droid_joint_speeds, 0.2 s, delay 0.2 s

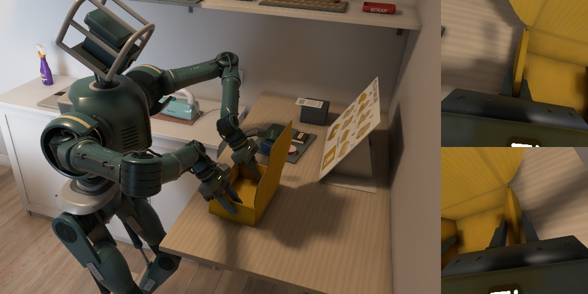R joints 104 27 -113 123 -129 74 -63, 465 -68 965, 64 3 -77, -14 -98 -15, 31. L joints 105 44 -119 122 -131 60 -93, 492 149 942, 60 -8 -79, -13 -99 0, 9. Torso joints 390. Base. Camera 692 -993 1726, -25 83 -51, 95 30 3

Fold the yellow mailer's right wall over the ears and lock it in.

[0.04, 0.04, -0.02, 0.04, 0.04, 0.00, -0.05, 0.87, 0.00, 0.00, 0.00, 0.00, 0.00, 0.00, 0.00, 0.93, 0.000, 0.000, 0.000, 0.00]
